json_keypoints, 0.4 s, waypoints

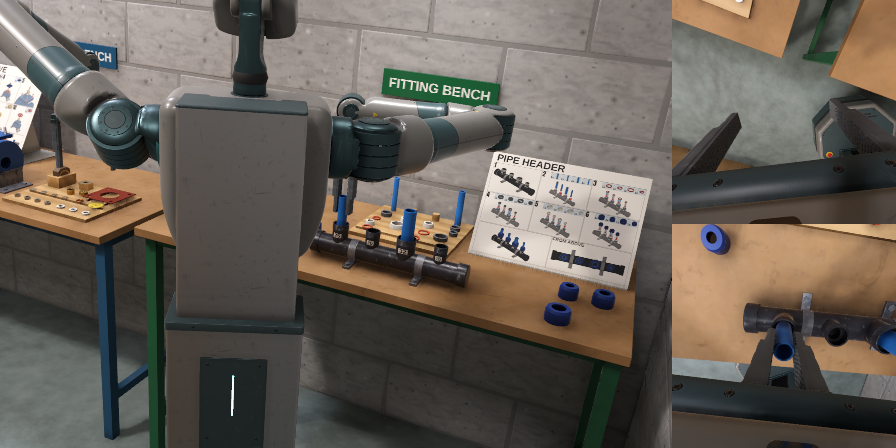R 438 -230 139, 0 0 -100, -50 -86 0, 24. L 569 448 179, 0 0 -100, 0 -100 0, 128. Base. Camera -1213 -61 717, 93 -9 -35, -6 -99 8
{"right": {"points": [437.8, -230.2, 259.1, 449.0, -211.2, 139.1, 426.9, -249.3, 139.1]}, "left": {"points": [569.1, 448.2, 298.7, 568.9, 374.1, 178.8, 568.9, 522.1, 178.6]}, "base": [0.0, 0.0, 0.000]}

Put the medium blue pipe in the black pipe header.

{"right": {"points": [437.5, -229.8, 257.4, 453.2, -203.1, 137.5, 422.6, -255.9, 137.3]}, "left": {"points": [569.2, 448.0, 298.4, 569.0, 373.9, 178.5, 569.0, 521.9, 178.3]}, "base": [-0.1, -0.5, 0.000]}
